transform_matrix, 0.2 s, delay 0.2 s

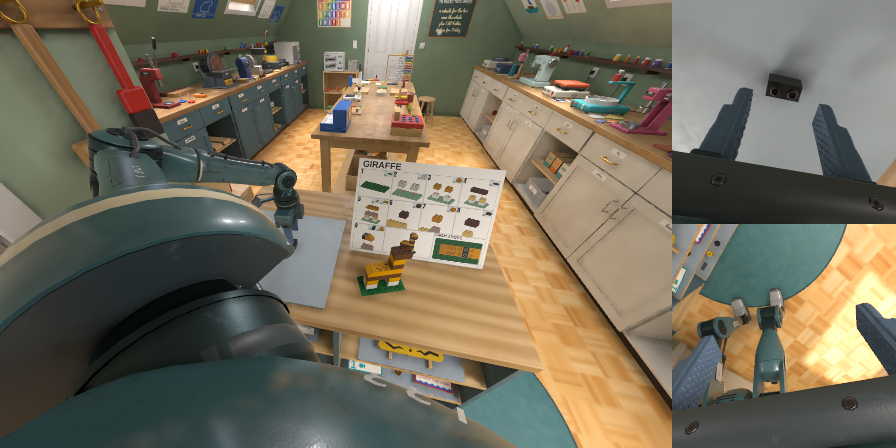R 379 -263 316, 0 0 -100, 0 -100 0, 110. L 310 562 67, 1 0 -100, 72 69 1, 50. Base. Head 50 41. Camera 83 65 572, 48 58 -66, 77 -64 0
right matrix: 1.000 0.000 0.000 0.379 0.000 -1.000 0.000 -0.263 0.000 0.000 -1.000 0.316; gripper: 0.110
left matrix: -0.695 0.719 0.008 0.310 0.719 0.695 0.004 0.562 -0.003 0.008 -1.000 0.067; gripper: 0.050
base: 0.000 0.000 0.000
head: 0.881 0.720

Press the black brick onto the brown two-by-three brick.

left matrix: -0.695 0.719 0.008 0.310 0.719 0.695 0.003 0.562 -0.003 0.008 -1.000 0.049
head: 0.878 0.721
